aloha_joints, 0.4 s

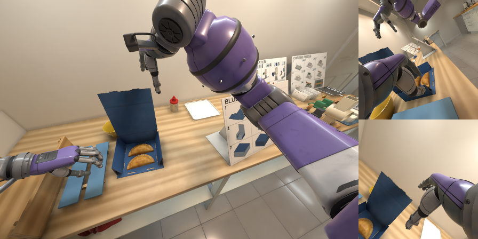R joints 97 24 -47 112 42 -97 46, 540 -21 355, 29 8 -95, 91 28 31, 96, tips 15 -12 123, 21 103 125, 4 106 125, -13 107 122. L joints 28 59 -7 106 116 -66 -65, 408 217 118, 10 -42 -90, -23 87 -43, 33, tips 15 -23 124, 21 -71 126, 3 -71 125, -12 -72 122. Torso joints 471. Base. Camera 148 -20 507, 73 -18 -66, -24 -97 0
[0.483, 1.033, -0.129, 1.857, 2.018, -1.157, -1.140, 0.34, 0.015, -0.023, 0.124, 0.021, -0.071, 0.126, 0.003, -0.071, 0.125, -0.012, -0.072, 0.122, 1.692, 0.414, -0.817, 1.960, 0.731, -1.693, 0.799, 1.00, 0.015, -0.012, 0.123, 0.021, 0.103, 0.125, 0.004, 0.106, 0.125, -0.013, 0.107, 0.122, 0.471, 0.000, 0.000, 0.000]

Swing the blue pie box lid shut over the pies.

[0.906, 0.733, -0.370, 1.438, 1.972, -1.534, -1.359, 0.35, 0.015, -0.022, 0.124, 0.021, -0.071, 0.126, 0.003, -0.071, 0.125, -0.012, -0.072, 0.122, 1.736, 0.234, -0.912, 1.751, 0.571, -1.587, 0.823, 1.00, 0.015, -0.012, 0.123, 0.021, 0.106, 0.125, 0.004, 0.106, 0.125, -0.013, 0.107, 0.122, 0.471, 0.000, 0.000, 0.000]
